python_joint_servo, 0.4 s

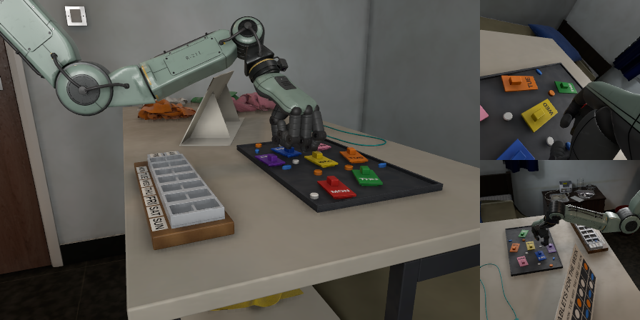R joints -2 28 83 -33 -93 57, 708 -81 33, 0 0 -100, 46 -89 0, 13, tips 22 34 129, 23 79 130, 8 53 89, -13 48 79. Torso joints 623. Base. Camera 448 -745 230, 20 94 -29, 98 -22 -3
arm.servo_j([-0.034, 0.486, 1.453, -0.574, -1.620, 1.003])
arm.gripper.move(0.013)
arm.move_thumb(0.022, 0.034, 0.129)
arm.move_index(0.023, 0.079, 0.130)
arm.move_middle(0.008, 0.053, 0.089)
arm.move_ring(-0.013, 0.048, 0.079)
torso.move(0.623)
base.move(0.000, 0.000, 0.000)

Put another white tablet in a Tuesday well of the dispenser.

arm.servo_j([-0.033, 0.472, 1.403, -0.574, -1.563, 1.039])
arm.gripper.move(0.014)
arm.move_thumb(0.022, 0.033, 0.129)
base.move(0.000, 0.000, -0.001)
